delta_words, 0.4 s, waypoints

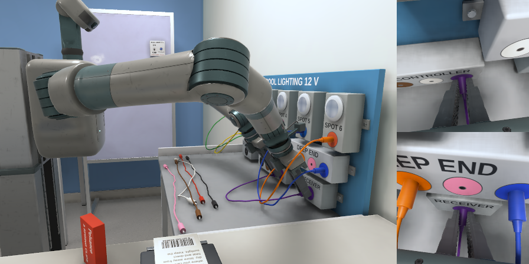R 332 336 799, 51 84 18, 20 9 -98, 14. L 295 336 980, 54 84 4, 20 -8 -98, 14. Base. Camera 388, 0 18 98, 100 0 0

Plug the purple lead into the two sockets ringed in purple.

R right 17 up 2 away 3 tipaway 0 close 14 L right 17 up 2 away 3 tipnear 1 close 14 B500500500
